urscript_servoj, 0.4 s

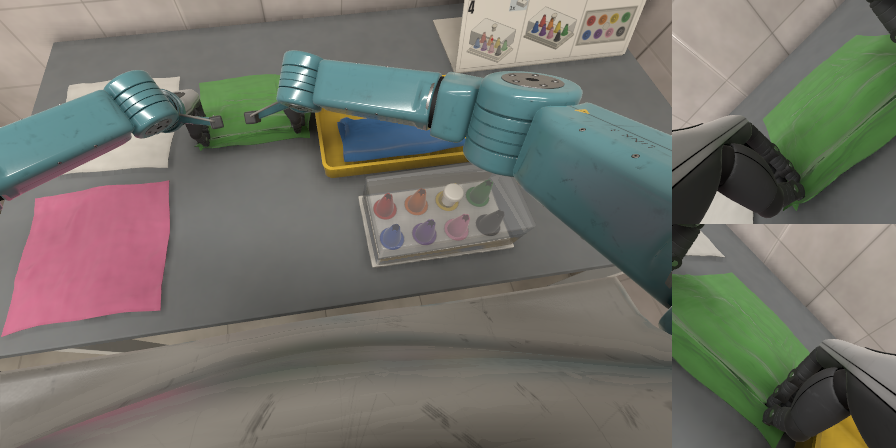R joints 68 5 -85 62 29 -61 69, 596 2 17, 2 0 -100, 100 4 2, 0, tips 17 32 124, 21 45 124, 5 46 125. L joints 65 35 -82 83 31 -57 65, 589 194 17, 2 0 -100, -100 -4 -2, 0, tips 17 -32 124, 20 -45 124, 5 -44 124. Torso joints 333. Base. Head -9 66. Camera 116 -9 546, 41 -6 -91, -15 -99 0
servoj([1.1924, 0.0800, -1.4878, 1.0810, 0.4992, -1.0662, 1.2016]) # right
rq_move(255) # right
set_thumb([0.017, 0.032, 0.124]) # right
set_index([0.021, 0.045, 0.124]) # right
set_middle([0.005, 0.046, 0.125]) # right
servoj([1.1355, 0.6108, -1.4228, 1.4545, 0.5402, -1.0016, 1.1418]) # left
rq_move(255) # left
set_thumb([0.017, -0.032, 0.124]) # left
set_index([0.020, -0.045, 0.124]) # left
set_middle([0.005, -0.044, 0.124]) # left
set_torso([0.333])
set_base([0.000, 0.000, 0.0000])
set_head([-0.1497, 1.1493])

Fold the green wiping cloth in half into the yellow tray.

servoj([1.1868, 0.0773, -1.4909, 1.0724, 0.5003, -1.0620, 1.2001]) # right
set_thumb([0.019, 0.064, 0.110]) # right
set_index([0.018, 0.026, 0.114]) # right
set_middle([0.005, 0.037, 0.119]) # right
servoj([1.1326, 0.6079, -1.4251, 1.4504, 0.5420, -1.0007, 1.1409]) # left
set_thumb([0.019, -0.066, 0.110]) # left
set_index([0.018, -0.027, 0.114]) # left
set_middle([0.005, -0.037, 0.119]) # left
set_head([-0.1507, 1.1489])
